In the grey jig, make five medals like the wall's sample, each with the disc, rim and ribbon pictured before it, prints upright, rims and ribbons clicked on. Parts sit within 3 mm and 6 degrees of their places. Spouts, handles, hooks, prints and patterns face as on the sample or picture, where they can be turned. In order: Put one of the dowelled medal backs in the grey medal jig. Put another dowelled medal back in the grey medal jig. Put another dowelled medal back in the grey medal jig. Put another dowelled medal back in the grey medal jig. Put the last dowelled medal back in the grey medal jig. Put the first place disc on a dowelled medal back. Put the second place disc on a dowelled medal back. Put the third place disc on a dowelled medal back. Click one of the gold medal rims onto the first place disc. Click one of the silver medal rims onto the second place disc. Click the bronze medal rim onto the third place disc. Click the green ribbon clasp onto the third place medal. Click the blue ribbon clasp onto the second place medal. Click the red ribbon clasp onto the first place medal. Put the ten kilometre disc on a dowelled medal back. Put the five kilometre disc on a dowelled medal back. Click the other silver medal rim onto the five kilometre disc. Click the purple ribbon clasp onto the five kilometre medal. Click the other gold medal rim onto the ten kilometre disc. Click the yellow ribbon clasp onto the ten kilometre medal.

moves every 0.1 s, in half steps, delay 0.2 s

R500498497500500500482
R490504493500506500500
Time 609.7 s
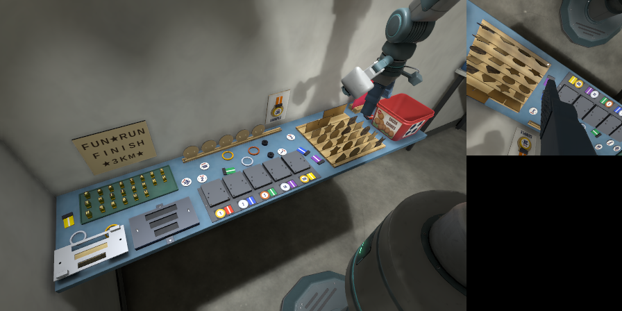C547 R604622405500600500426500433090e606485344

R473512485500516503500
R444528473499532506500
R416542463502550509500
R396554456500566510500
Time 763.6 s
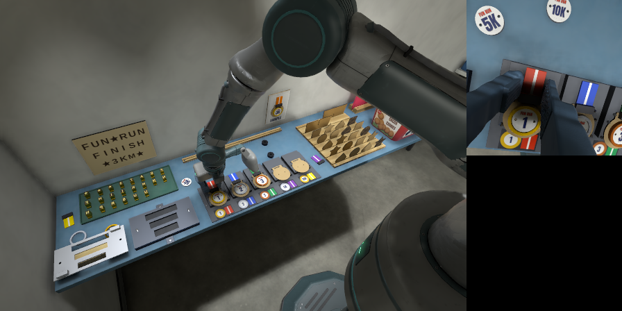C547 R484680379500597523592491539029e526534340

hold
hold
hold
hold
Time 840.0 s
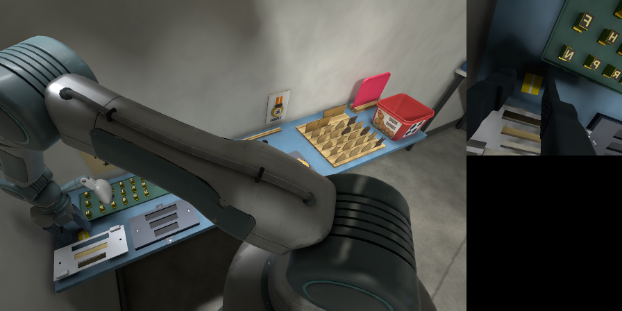C547 R386680338508600505583491555038e441544313

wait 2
R503508500
R504518502500502500500
R506524501
R503518500
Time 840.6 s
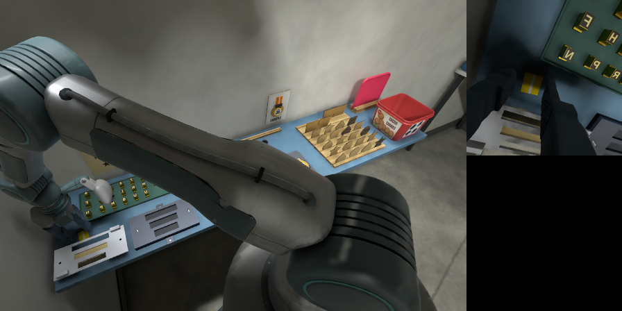C547 R386680338508600505583491555039e441544313

R502508499
hold
hold
hold
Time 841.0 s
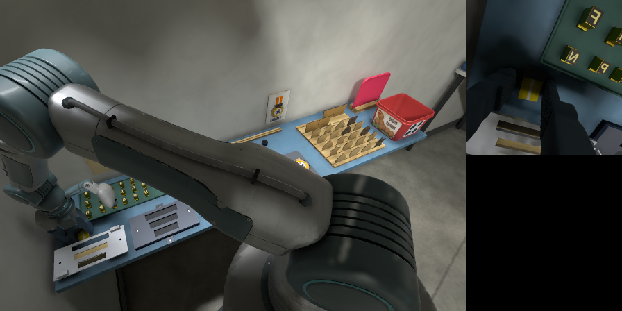C547 R387685338508600505584490554038e440548313

R503498500500500500484
hold
hold
hold
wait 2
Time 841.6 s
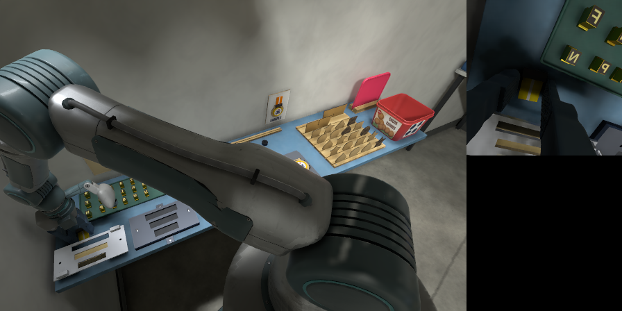C547 R387685338508600505584490554029e440548313

R502496499500500500493
R502496499500500500504
hold
hold
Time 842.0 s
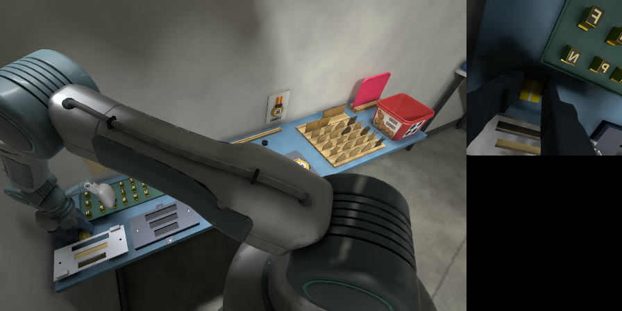C547 R387685338508600505584490554029e440548313

hold
hold
hold
hold
hold
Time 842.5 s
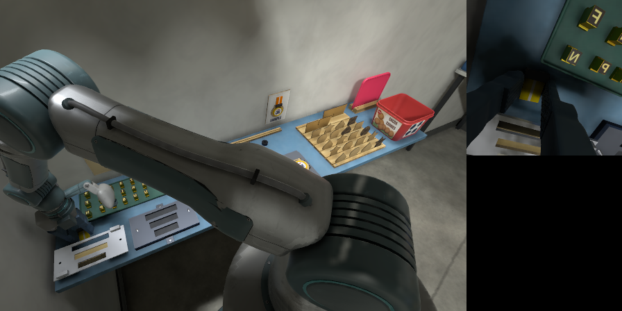C547 R387685338508600505584490554029e440548313

R503488500
R503478500
R503468500
R503462500
R510452507499504498500
R527446515499512498500
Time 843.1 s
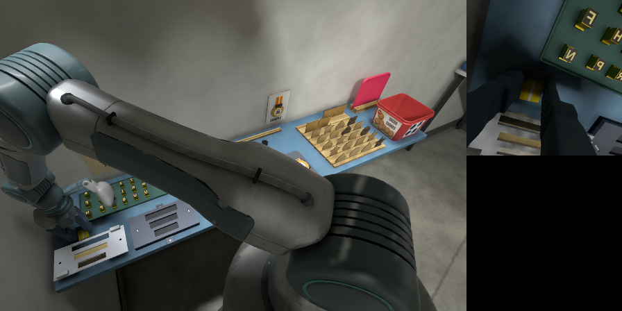C547 R387682338508600505584490554029e441545313

R561454537496528495500
R594470554495542494500
R621486569496554491500
R632494570497562490500
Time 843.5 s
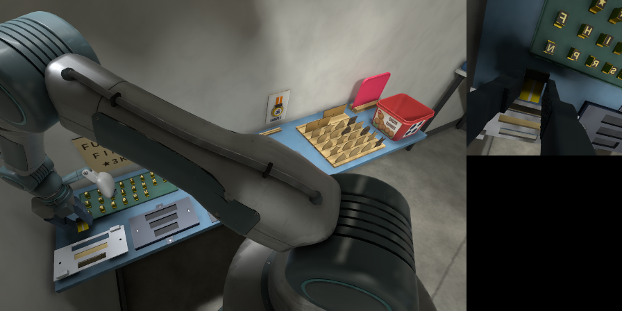C547 R392672341509599504588490546029e444537315

R635496565496566488500
R635496561497566490500
R631494556498566491500
R629496553498566491500
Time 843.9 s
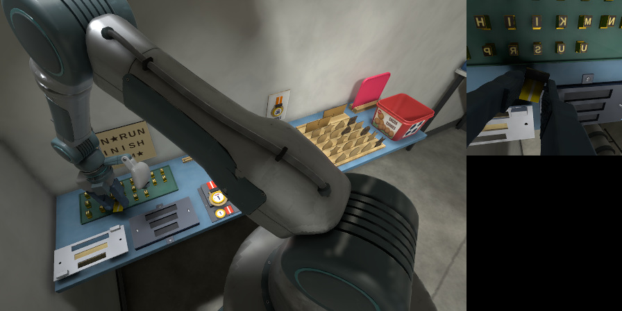C547 R417671355515599495599485507029e455530329

R623494549498566491500
R620494544500566490500
R616494542501566492500
R613494542501566492500
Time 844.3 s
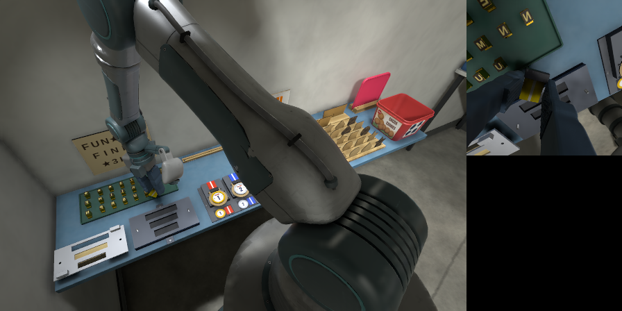C547 R443671366516598486590480462029e468526342

R610496542502566493500
R609496540502566493500
R607496541502568493500
R606496543502568493500
